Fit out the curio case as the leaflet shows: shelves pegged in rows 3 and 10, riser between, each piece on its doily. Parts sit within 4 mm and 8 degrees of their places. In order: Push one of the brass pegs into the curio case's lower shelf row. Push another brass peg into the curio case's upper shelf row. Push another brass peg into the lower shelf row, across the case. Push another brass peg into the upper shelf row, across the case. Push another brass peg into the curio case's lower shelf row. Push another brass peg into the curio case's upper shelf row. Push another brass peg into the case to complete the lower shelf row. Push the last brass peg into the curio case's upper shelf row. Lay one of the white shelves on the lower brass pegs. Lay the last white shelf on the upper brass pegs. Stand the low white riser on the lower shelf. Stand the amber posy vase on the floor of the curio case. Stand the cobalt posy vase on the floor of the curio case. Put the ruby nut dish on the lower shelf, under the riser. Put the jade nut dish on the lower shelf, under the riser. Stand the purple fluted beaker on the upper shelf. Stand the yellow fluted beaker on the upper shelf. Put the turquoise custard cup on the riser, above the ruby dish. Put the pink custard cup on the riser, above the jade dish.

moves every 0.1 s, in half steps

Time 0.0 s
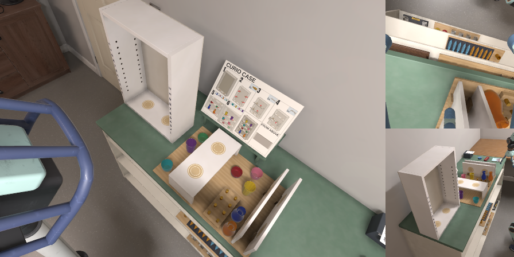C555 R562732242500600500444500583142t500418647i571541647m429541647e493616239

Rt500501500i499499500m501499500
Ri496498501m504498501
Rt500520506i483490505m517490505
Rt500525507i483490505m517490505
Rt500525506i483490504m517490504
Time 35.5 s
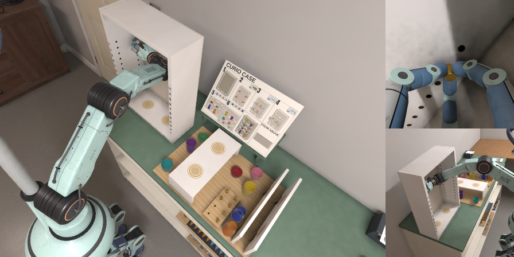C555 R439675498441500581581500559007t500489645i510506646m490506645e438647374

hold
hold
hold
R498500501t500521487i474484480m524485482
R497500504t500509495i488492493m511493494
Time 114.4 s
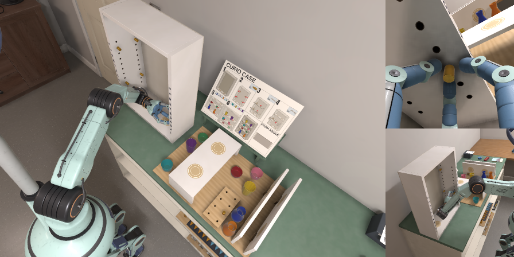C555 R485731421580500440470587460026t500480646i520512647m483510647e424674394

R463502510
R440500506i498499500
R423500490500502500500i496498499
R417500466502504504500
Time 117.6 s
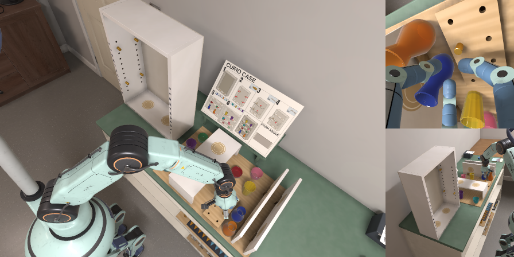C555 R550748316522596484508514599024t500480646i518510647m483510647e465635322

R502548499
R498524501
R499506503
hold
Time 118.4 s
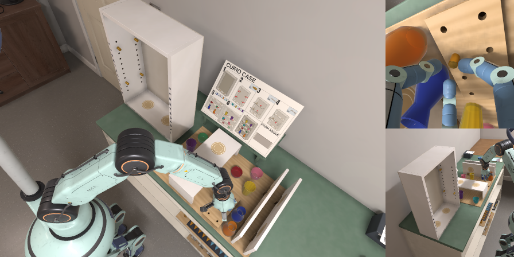C555 R550756316523596485508514599024t500480646i518510647m483510647e468639322

R501530502
R500526500
R500520500
R500510500
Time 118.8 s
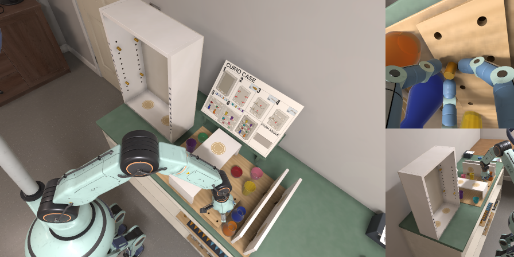C555 R550761316523596485508514599024t500480646i517510647m483510647e471642323

R500504500
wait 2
Rt500505500i496498500m505497500
hold
Rt500505500i496498500m505497500
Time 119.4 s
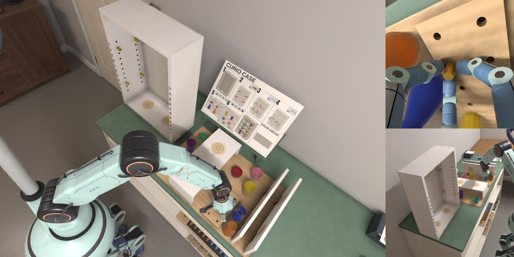C555 R550761316523596485508514599019t500483647i515509646m485509647e471642323

Rt500505500i496498500m505497499
Rt500505500i496498500m505497499
Rt500501499i499499499m502499499
Rt500510494i487492492m514492492
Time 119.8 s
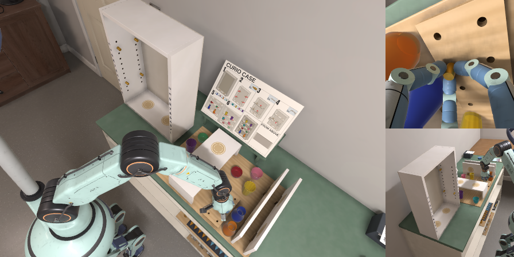C555 R550761316523596485508514599012t500486647i512507647m488507647e471642323

Rt500519488i476486482m525486481
Rt500525484i470482475m531482474
Ri471483476m530483475
Rt500523485
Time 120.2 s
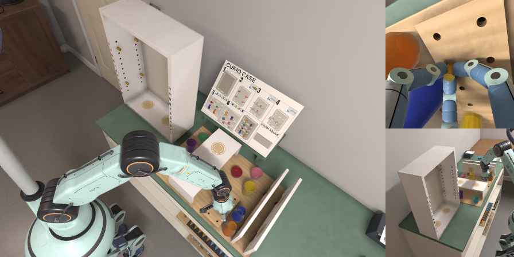C555 R550761316523596485508514599008t500488645i511506645m490506646e471643323

hold
hold
hold
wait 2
R500494500
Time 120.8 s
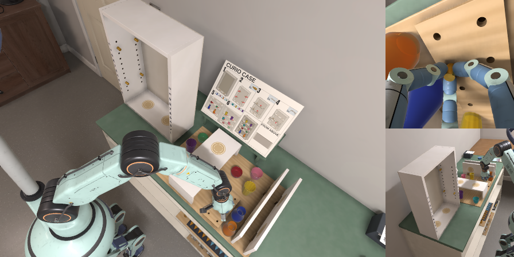C555 R550761316523596485508514599008t500489645i511507645m490506646e471643323

R500488500
R500476500
R500460500
R500442500
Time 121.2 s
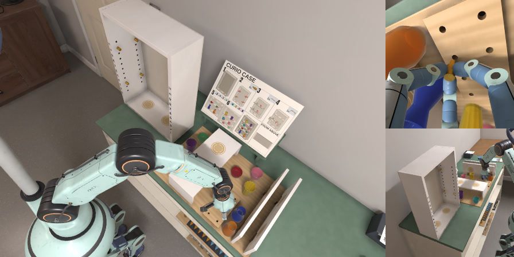C555 R550754316523596485508514599007t500489645i511507645m490506646e469640322

R497428499
R490420503499496503500
R474422506495490507500
R453430513488482511500
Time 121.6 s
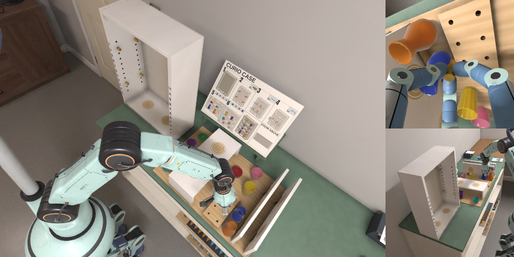C555 R546737317521596483503517599007t500489645i511507645m490506646e461632322

R429440520481472516500
R411448527475466522500
R405454533472464523500
R401456539469462523500
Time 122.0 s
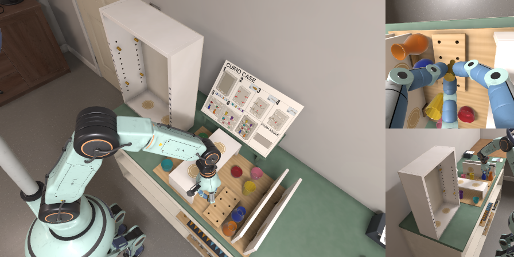C555 R529727322514595472478531593007t500489645i511507645m490506646e447623325

R402456545468460521500
R405456551466460517500
R407456556463462515500
R410456561463462510500
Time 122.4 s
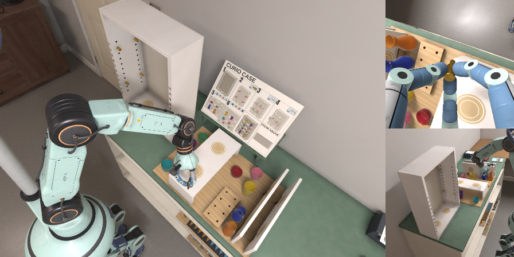C555 R506716334516585450446550567007t500489645i511507645m491506646e433617329

R413456567462462508500
R414456573460464505500
R419454579461464502500
R425456583462464497500
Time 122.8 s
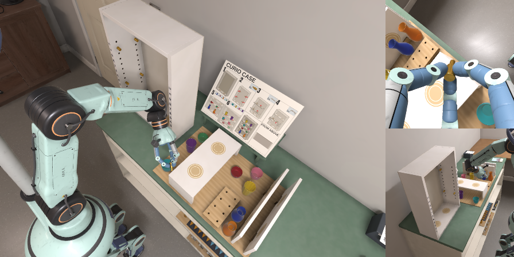C555 R488705349532568434431564533007t500489645i511507645m491506646e423615333

R430456587464466491500
R435456593465468489500
R440456598466468486500t500522486i471483476m529482475
R443458601469468482500
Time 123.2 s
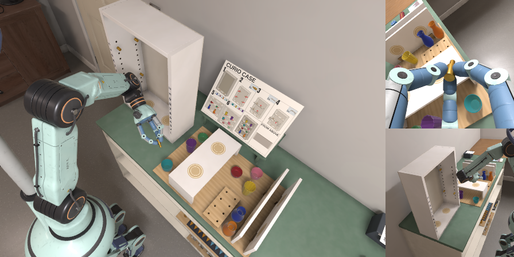C555 R475694369555546430434575498007t500489645i511507645m490506646e419617342

R451460601472470481500
R455458606475472477500
R462460607478474475500
R468462608480474474500
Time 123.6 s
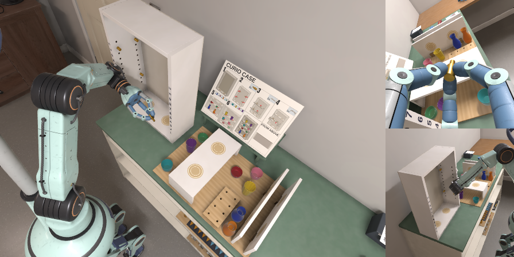C555 R466684392575523438451582472007t500489645i511507645m490506646e414623356

R472464608484474472500
R482466606486478473500
R501472598490482476500
R523480585493484481500
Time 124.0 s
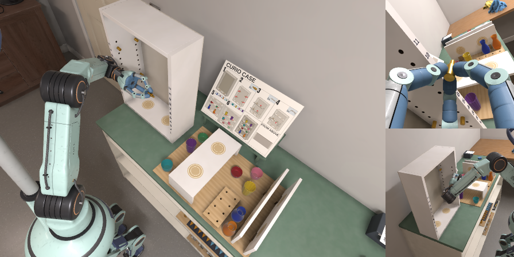C555 R464676414585504448471586459007t500489645i511507645m490506646e410632369

R546490564495490489500
R558496547497494495500
R557500534
R551502521
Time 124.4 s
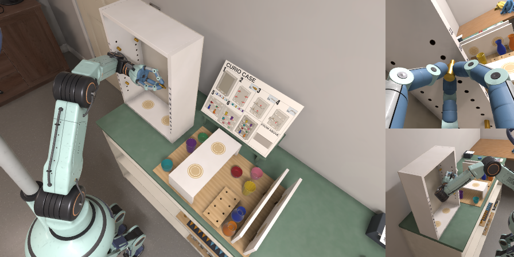C555 R476675424587501450475586457007t500489645i511507645m490506646e414639375

R541502515
R527502509
hold
hold
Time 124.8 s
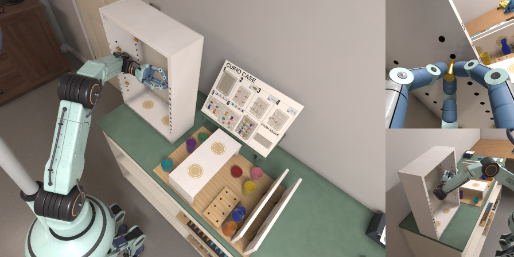C555 R481675425587500451475586456007t500489645i511507645m490506646e416641377

hold
R502498499
R505498497
R508496494
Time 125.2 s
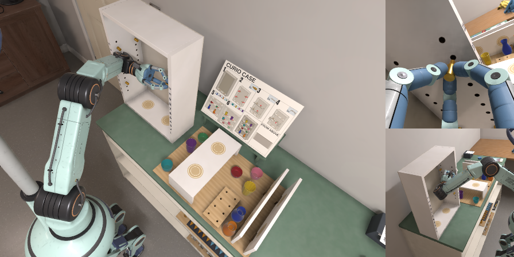C555 R481675425587500451475586456007t500489645i511507645m490506646e416640376

R507496492
R505498493
R507500496
R508504498
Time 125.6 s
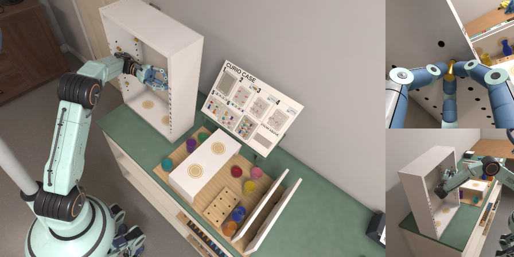C555 R483675423587500451475587456007t500489645i511507645m490506646e417639375

R509504495
R508502494
R507498492
R509498491
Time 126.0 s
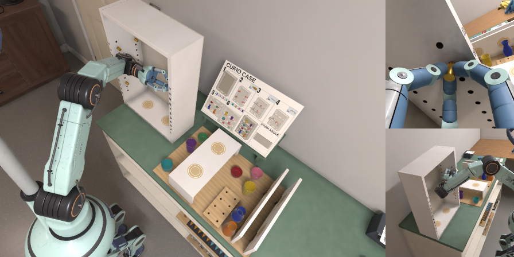C555 R484675422587500451475586456007t500489645i511507645m490506646e418639375

R510500493
R507500492
R507500492
hold
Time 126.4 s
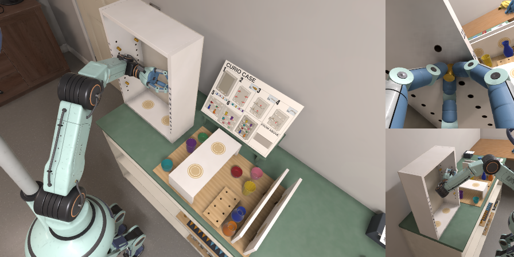C555 R486675421587500451475586456007t500488645i510506645m490505646e418638374

R504500495
hold
hold
R502500499
hold
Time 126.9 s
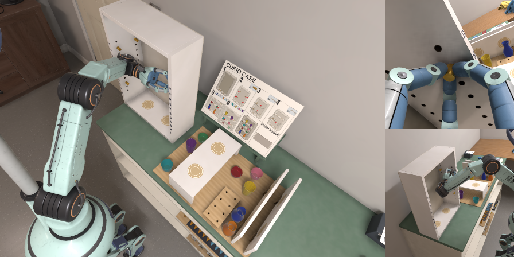C555 R486675421587500451475586456007t500488645i510506645m490505646e418638374

hold
hold
R500500500
hold
hold
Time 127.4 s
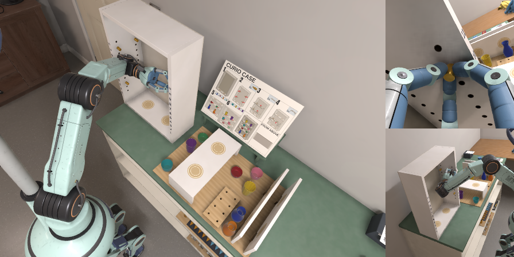C555 R486675421587500451475586456007t500488645i510506645m490505646e418638374

hold
R502500499t500519489i474485481m526485480
R503500496t500508496i488493493m512493493
R504500495t500499500i501500500m499500500
R504498495t500498500i502501500m498501500
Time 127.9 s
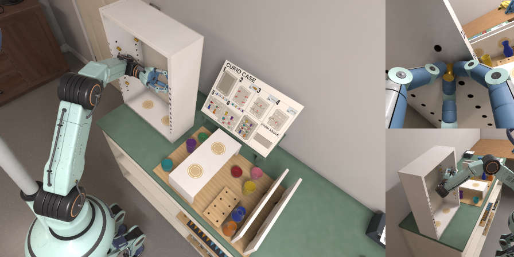C555 R486675421587500451475586456011t500486646i512507646m488506646e418638374

Rt500496500i504502500m497502500
Rt500485500i513508501m487508500
Rt500480500i521512501m481512499
Rt500486501i524513502m486509500
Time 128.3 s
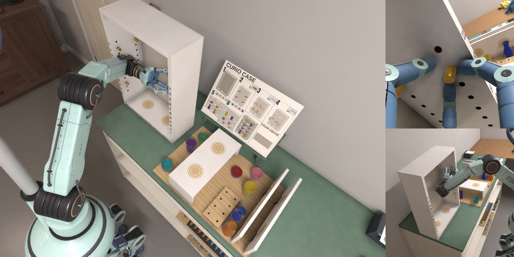C555 R486675421587500451475586456033t500473646i517510643m478513646e418638373

Ri523512502m493504500
Ri520510503m499501501
Ri517509503
Ri516509504
hold
Ri515508505
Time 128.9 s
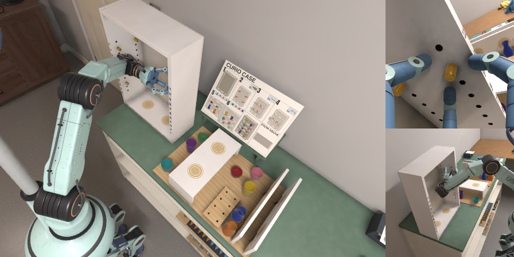C555 R486675421587500451475586456051t500467647i529517643m471517647e418638374

R505500493
R494500496i515508505
R477500503i514509505
R454500503i506504503
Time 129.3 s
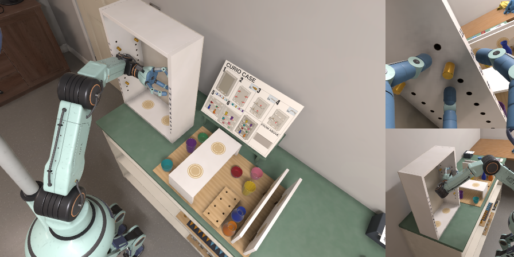C555 R484675421587500451475587456060t500467647i541523649m471517647e417638374

R430502500i490495499
R419504483504502498500i487493498
R422506461509506500500
R441514442520514499500i495497499
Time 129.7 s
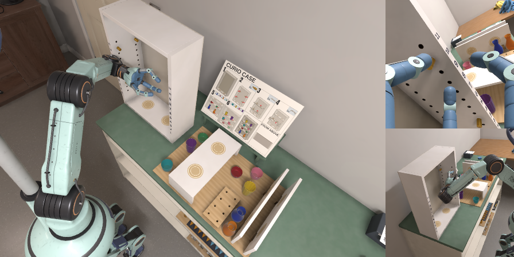C555 R467676418587501450475588459053t500467647i531518648m471517647e411635372

R462522430530520498500
R489528425538526499500
R508530422544532498500
R521530422546534494500
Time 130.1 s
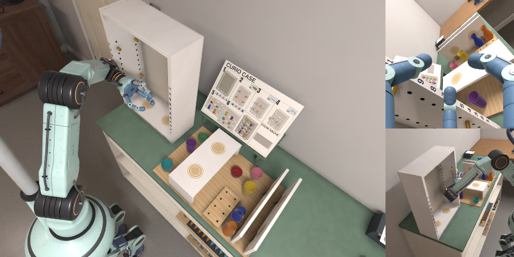C555 R463682401577515438473596489051t500467647i529517647m471517647e412629365

R526528419546536493500
R531526419546536493500
R535522419545536491500
R541518421541538488500
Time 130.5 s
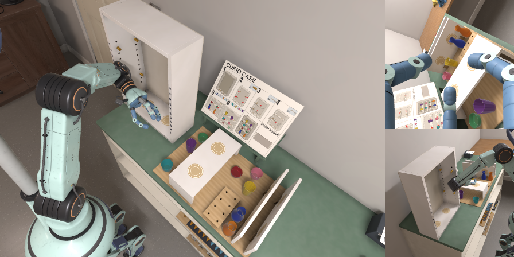C555 R470688383561533428482594528051t500467647i529517647m471517647e417623355

R546516423538538487500
R549516424537540485500
R549514424537540485500
R552512426535540485500
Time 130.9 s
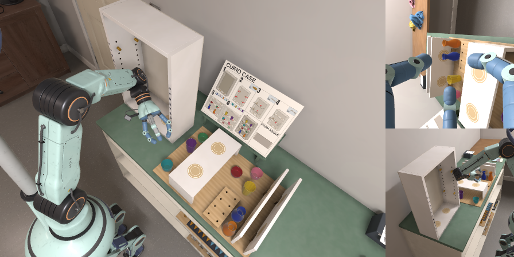C555 R480692366543549424504583556051t500467647i529517647m471517647e422618344

R556510429534540483500
R557510431533542481500
R558510433531542482500
R561508435529542483500
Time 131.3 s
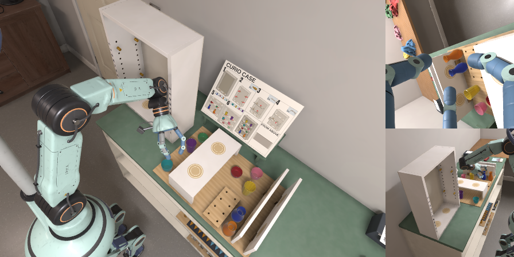C555 R492695350526564427535564569051t500467647i529517647m471517647e425616337

R563508439528544481500
R563508443528544479500
R561506449526544480500
R561506453524546481500
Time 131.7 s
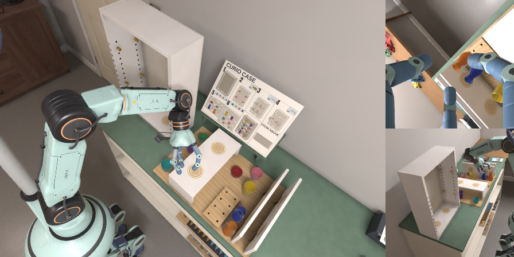C555 R505697338512576436565543562051t500467647i529517647m471517647e431617333

R562508455524546481500
R561508462524546481500
R560508467522546482500
R557510475520548483500
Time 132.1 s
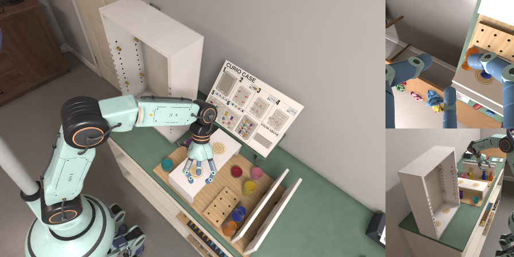C555 R518699330502585448589523540051t500467647i529517647m471517647e441620330

R555510481520548483500
R553510489520548483500
R550512497520548483500
R547514508519548484500
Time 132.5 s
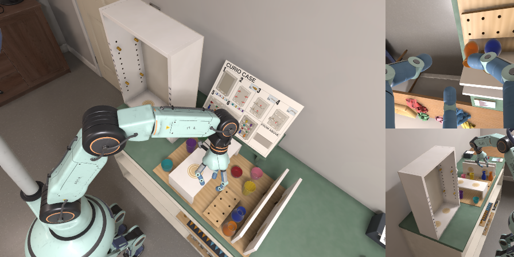C555 R530702328496593462600507506051t500467647i529517647m471517647e451626328

R545516518520550486500
R541518528520550486500
R536518536518550486500
R528520551518552486500
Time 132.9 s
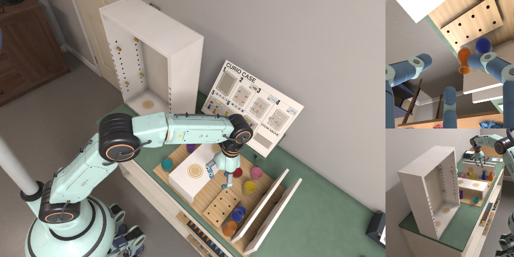C555 R539706334494597478595499468051t500467647i529517647m471517647e459632328

R522524565520552486500
R515526578519550488500
R510526585519548488500
R507524580517542489500
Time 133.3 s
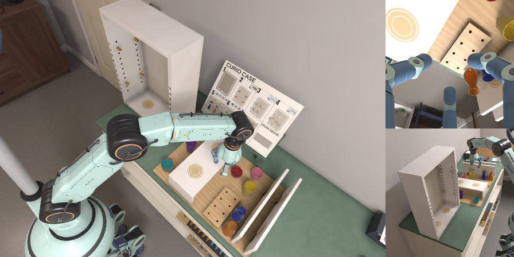C555 R543711348496600491578497437051t500467647i529517647m471517647e462635331

R501520569514534493500
R499514543509520495500
R499506516
hold
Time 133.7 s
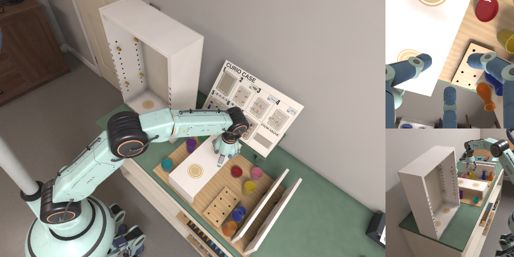C555 R543715361500600500563500422051t500467647i529517647m471517647e462636334

hold
R500498500500500500500
B499497501
B499493502
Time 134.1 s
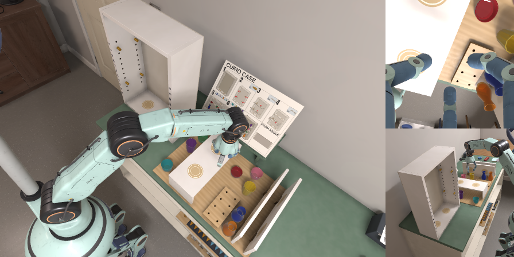C555 R543714361500600500563500422051t500467647i529517647m471517647e462636333

B498489503
R503502496 B497485504
B496482506
B496479507
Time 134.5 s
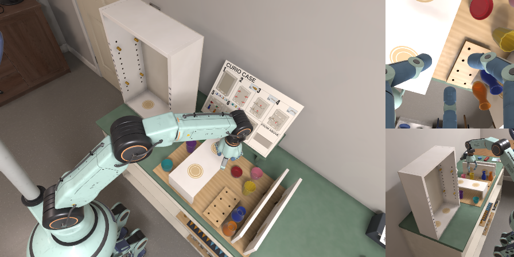C555 R546714357500600500564500423051t500467647i529517647m471517647e465636329

B495475507
B495473508
B495471509
B494468510
